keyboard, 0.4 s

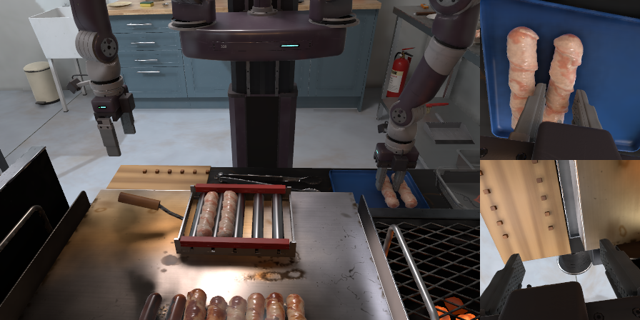R -299 402 711, 0 100 0, -7 0 -100, 94. L 389 591 747, -1 100 1, -100 -1 10, 35. Base. Camera 625, -2 55 83, 100 3 0

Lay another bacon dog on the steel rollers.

L> f6 w1
